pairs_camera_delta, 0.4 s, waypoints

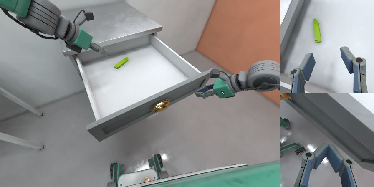R 270 -1 528, -50 25 83, 52 -68 52, 0. L -171 -183 486, 38 7 92, 81 47 -36, 50. Base. Camera 466, 0 -61 -79

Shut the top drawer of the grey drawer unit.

R: position x=-21 y=-30 z=+24 rotation rx=+0.8 ry=+1.7 rz=+3.2 grip=+1 | L: position x=+0 y=+0 z=+0 | base forward=+0 left=+0 turn_left=+0.0
